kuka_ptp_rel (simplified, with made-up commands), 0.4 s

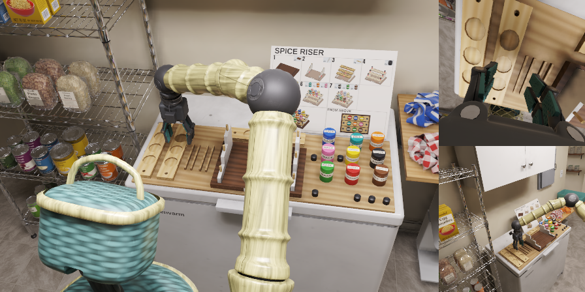R joints 129 7 46 83 -41 -67 55, 800 65 99, -1 -1 -100, -11 -99 1, 65. Torso joints 495. Camera -277 -271 1077, 72 14 -68, 11 -99 -8

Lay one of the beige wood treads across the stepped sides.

PTP_REL {A1 -2.53, A2 -2.61, A3 -0.87, A4 -1.71, A5 -0.04, A6 2.15, A7 0.53}
